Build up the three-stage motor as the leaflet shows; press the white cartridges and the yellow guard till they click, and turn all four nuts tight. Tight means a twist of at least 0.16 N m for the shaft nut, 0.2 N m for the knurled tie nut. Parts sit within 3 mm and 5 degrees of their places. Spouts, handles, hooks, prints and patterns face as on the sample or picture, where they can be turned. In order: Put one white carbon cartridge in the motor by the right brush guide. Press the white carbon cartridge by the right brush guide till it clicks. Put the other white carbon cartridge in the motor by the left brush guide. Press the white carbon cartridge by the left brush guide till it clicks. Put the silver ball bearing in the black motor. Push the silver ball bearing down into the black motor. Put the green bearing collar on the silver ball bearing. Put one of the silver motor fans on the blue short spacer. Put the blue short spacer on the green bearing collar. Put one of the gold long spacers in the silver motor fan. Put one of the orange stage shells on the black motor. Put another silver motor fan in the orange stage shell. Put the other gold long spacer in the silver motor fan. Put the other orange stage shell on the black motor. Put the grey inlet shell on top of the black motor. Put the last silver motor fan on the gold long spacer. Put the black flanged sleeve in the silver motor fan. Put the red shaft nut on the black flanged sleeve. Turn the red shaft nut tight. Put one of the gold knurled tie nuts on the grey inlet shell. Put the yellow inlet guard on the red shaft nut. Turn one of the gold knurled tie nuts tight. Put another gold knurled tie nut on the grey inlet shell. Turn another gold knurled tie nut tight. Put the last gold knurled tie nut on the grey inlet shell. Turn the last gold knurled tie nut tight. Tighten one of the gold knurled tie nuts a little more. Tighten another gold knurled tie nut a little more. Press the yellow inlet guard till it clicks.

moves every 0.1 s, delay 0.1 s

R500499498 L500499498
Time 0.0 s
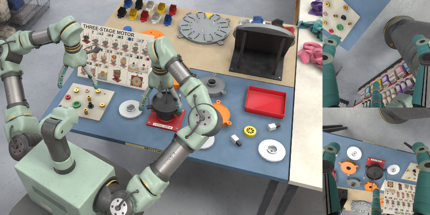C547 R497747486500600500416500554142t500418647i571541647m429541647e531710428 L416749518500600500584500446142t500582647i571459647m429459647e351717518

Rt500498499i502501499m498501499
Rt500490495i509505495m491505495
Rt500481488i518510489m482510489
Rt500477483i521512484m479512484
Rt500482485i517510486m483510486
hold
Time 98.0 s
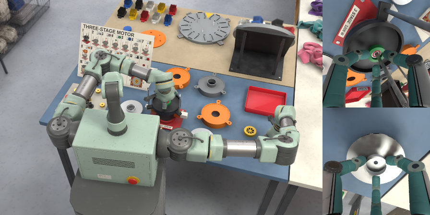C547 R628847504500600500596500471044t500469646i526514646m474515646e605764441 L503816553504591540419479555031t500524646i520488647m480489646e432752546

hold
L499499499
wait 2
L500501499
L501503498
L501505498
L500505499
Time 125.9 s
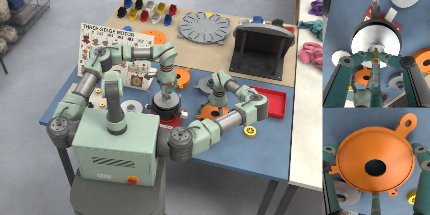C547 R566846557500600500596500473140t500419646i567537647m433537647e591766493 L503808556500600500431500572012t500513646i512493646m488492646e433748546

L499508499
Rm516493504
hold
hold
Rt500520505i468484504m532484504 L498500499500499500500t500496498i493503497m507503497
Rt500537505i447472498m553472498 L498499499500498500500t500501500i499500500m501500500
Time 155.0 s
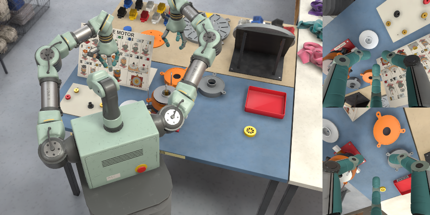C547 R513776611500600500598500522057t500464647i532518646m468518646e547729549 L437776569500600500404500529026t500521647i518489646m482489646e389726518

hold
hold
hold
hold
R500507500t500494500i505503500m495503500 L491499495
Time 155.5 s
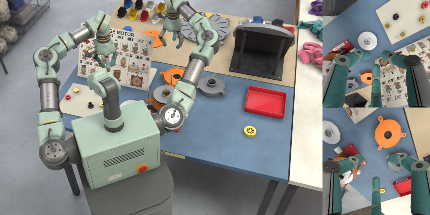C547 R511776612500600500597500524057t500464647i532518646m468518646e545729551 L435776568500600500404500527026t500521647i518489646m482489646e388726517

R502517503t500485500i512508500m488507500 L483499490
R505533506t500478500i519511500m481511500 L469499483
R506546510t500474500i523513500m477513500 L457499478
R507555512t500477500i524514500m476514500 L449499475
R508560513t500473498i524514498m476514498 L447499475
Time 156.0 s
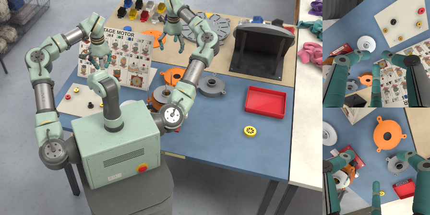C547 R512785614500600500597500524098t500442647i549528647m451528647e546734552 L428776565500600500404500527026t500521647i518489646m482489646e378726514

R509561514t500480497i519511496m481511496 L456499478
R509562514t500486497 L468499483
R510562514t500493498 L482499489
R509562514
R509560514t500500499
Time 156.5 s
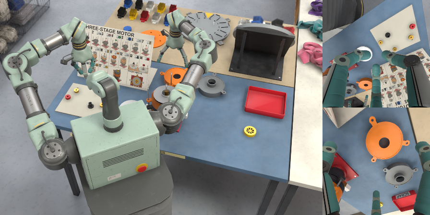C547 R515810621500600500597500524142t500413644i575543644m425543644e545748556 L411776557500600500404500527026t500521647i518489646m482489646e362726507

R508557513t500501500
R506546510
R504534507
R502518503
hold
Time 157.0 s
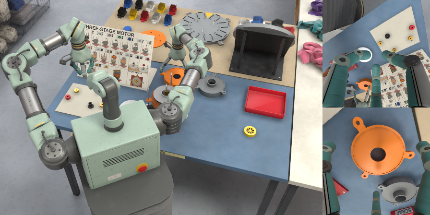C547 R519832626500600500597500524142t500412644i575543643m425543643e541760559 L411776557500600500404500527026t500521647i518489646m482489646e362726506

hold
hold
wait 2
R500507498
R500516498
R500525498
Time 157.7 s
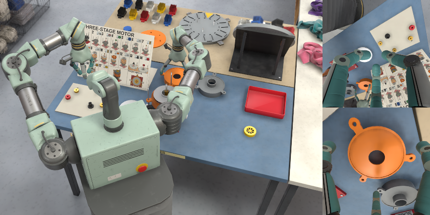C547 R519835627500600500597500524142t500412644i575543643m425543643e540762560 L411776557500600500404500527026t500521647i518489646m482489646e362726507

R500528499
R500525499
R499518499
R499509498
hold
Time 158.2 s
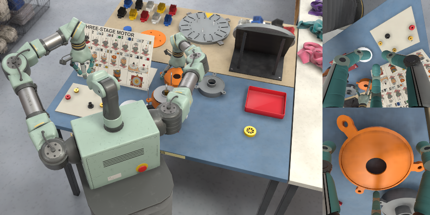C547 R519845627500600500597500524142t500412644i575543643m425543643e538768560 L411776557500600500404500527026t500521647i518489646m482489646e362726507

hold
hold
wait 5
R499497498500499500500t500510503i495497503m505497503
Rt500513503i492496503m508495503
Ri492496503m508495503
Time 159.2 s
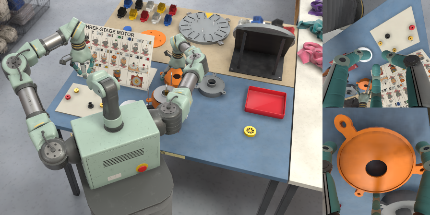C547 R519846627500600500597500524142t500417645i573542644m427542645e538769560 L411776557500600500404500527026t500521647i518489646m482489646e362726507

R499498498500499500500i493496501m507496501
Rt500498501i488493504m512493504
R500496498t500518505i464479505m536479505
R500488497500501500500t500539504i442467497m558467497
R500477497t500546503i438467494m562467494
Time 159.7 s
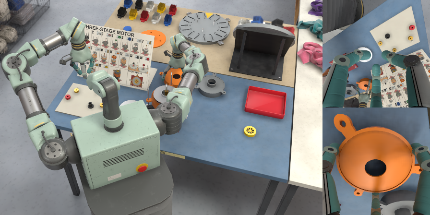C547 R519846627500600500597500525138t500421647i567536647m433536647e538768561 L411776557500600500404500527026t500521647i518489646m482489646e362726507

R499458498t500545503i440468494
R499443498t500542503i441468495m559468495
R499432498t500539503i443469496m557468496
R500428497t500536503i446470497m555469497
R499426497t500535503i448471498m552470498
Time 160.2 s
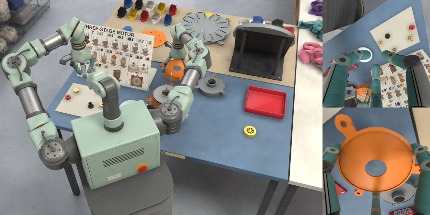C547 R519828627500600500597500524137t500423647i566537647m433537647e540760560 L411776557500600500404500527026t500521647i518489646m482489646e362726506

R499427497t500533504i450472499m551471499
R499427498t500532504i452473500m549472500
R499427497t500531504i453474500m548473500
R498427493t500530504i454475500m547473500
R497428488i455475501m546473501
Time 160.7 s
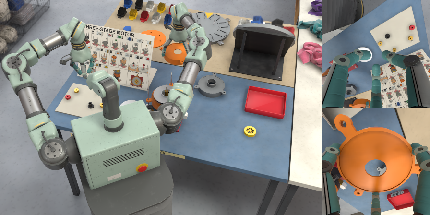C547 R519799627500600500597500524137t500422647i566537647m433537647e539744558 L411776557500600500404500527026t500521647i518489646m482489646e362726506

R495433476500499500500
R492440464500497500500
R489453450500492500500
R487466441500489499500
R485480434500486499500
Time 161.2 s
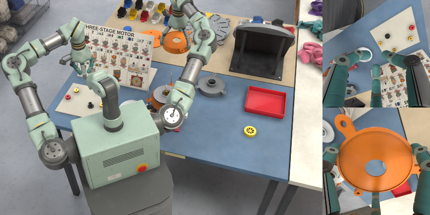C547 R516774613500600500595500530137t500422647i566537647m433537647e547728550 L411776557500600500404500527026t500521647i518489646m482489646e362726507

R484490431500485500500
R483497429499484500500
R483501429499484500500
R483505429499484500500
R483508429499485500500t500531504i456474501m545473501
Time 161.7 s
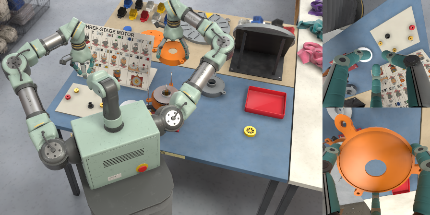C547 R511772588501600501588499548137t500422647i566537647m433537647e559729541 L411776557500600500404500527026t500521647i518489646m482489646e362726507

R483514430499485500500
R484519432499485500500
R485528439499486501500
R488535449499488501500
R491536465
